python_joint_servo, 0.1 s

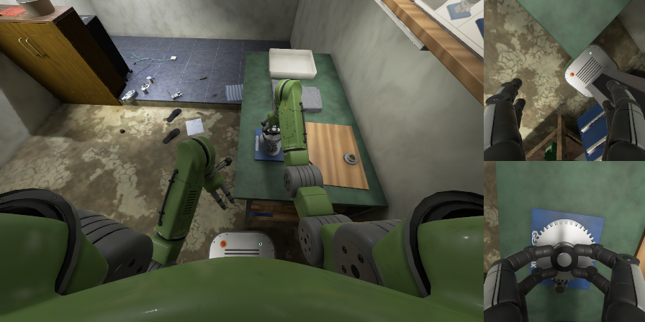R joints -5 15 45 54 131 134 -140, 615 -152 90, 15 2 -99, 10 -100 -1, 25, tips 18 -21 130, 18 20 130, -18 17 129, -18 -18 130. L joints -20 -62 88 93 109 165 166, 305 99 116, -1 -7 -100, -78 -62 5, 126, tips 18 74 147, 18 -74 147, -18 -74 147, -18 74 147. Torso joints 658. Base. Camera 96 1 707, 49 0 -87, 1 -100 0
right.servo_j([-0.080, 0.259, 0.782, 0.950, 2.288, 2.332, -2.447])
right.gripper.move(0.025)
right.move_thumb(0.018, -0.021, 0.130)
right.move_index(0.018, 0.020, 0.130)
right.move_middle(-0.018, 0.017, 0.129)
right.move_ring(-0.018, -0.018, 0.130)
left.servo_j([-0.349, -1.078, 1.532, 1.629, 1.901, 2.880, 2.889])
left.gripper.move(0.126)
left.move_thumb(0.018, 0.074, 0.147)
left.move_index(0.018, -0.074, 0.147)
left.move_middle(-0.018, -0.074, 0.147)
left.move_ring(-0.018, 0.074, 0.147)
torso.move(0.658)
base.move(0.000, 0.000, 0.000)

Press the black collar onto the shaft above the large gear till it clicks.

right.servo_j([-0.080, 0.260, 0.792, 0.941, 2.277, 2.349, -2.459])
right.gripper.move(0.010)
right.move_thumb(0.018, -0.008, 0.123)
right.move_index(0.018, -0.001, 0.119)
right.move_middle(-0.018, 0.000, 0.121)
right.move_ring(-0.018, 0.001, 0.120)
left.servo_j([-0.348, -1.081, 1.535, 1.627, 1.900, 2.881, 2.887])
